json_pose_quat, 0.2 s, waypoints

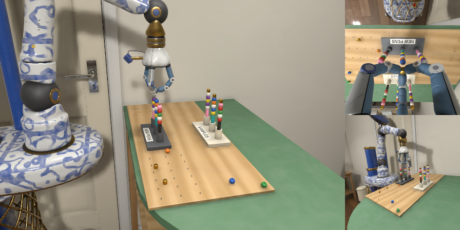R 420 -11 177, 0 -1 -100, 50 87 -1, 8, tips 0 -12 132, 11 6 132, -10 6 132. Base. Camera 275 -876 446, 21 90 -37, 97 -22 1
{"arm": {"position": [0.420, -0.011, 0.177], "rotation": [0.001, -0.256, -0.967, 0.003], "gripper": 0.008, "thumb": [0.000, -0.012, 0.132], "index": [0.011, 0.006, 0.132], "middle": [-0.010, 0.006, 0.132]}, "base": [0.000, 0.000, 0.000]}

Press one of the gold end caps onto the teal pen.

{"arm": {"position": [0.420, -0.011, 0.157], "rotation": [0.001, -0.257, -0.966, 0.003], "gripper": 0.000, "thumb": [0.000, -0.009, 0.131], "index": [0.006, 0.004, 0.129], "middle": [-0.005, 0.004, 0.129]}, "base": [0.000, 0.001, 0.001]}
